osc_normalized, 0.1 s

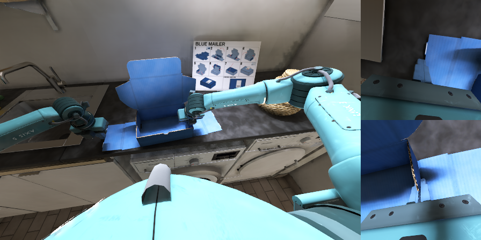R 524 -104 19, 45 5 -89, 9 -100 -1, 3. L 477 299 22, 20 2 -98, 0 -100 -2, 0. Base. Head -8 47. Camera 107 -10 478, 68 -10 -73, -14 -99 0

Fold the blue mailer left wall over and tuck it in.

[0.000, 0.000, 0.000, 0.000, 0.000, 0.000, 0.99, -0.005, -0.010, 0.016, -0.050, -0.062, 0.078, 1.00, 0.000, 0.000, 0.000, 0.000, 0.000]
